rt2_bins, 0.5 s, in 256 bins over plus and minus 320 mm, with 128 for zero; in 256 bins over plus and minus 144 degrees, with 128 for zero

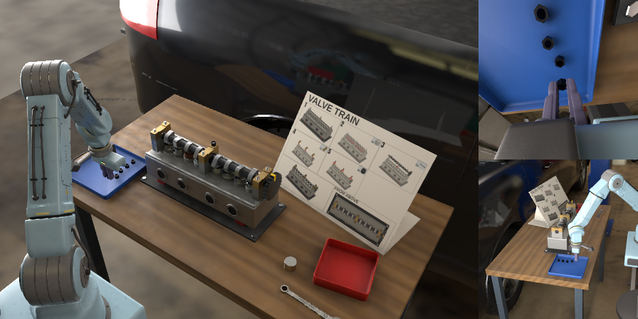R 457 314 38, 1 -1 -100, 4 -100 1, 12. Base. Camera -224 -666 1030, 63 44 -64, 57 -82 0

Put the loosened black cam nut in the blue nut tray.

0 128 128 121 128 128 127 255 128 128 128
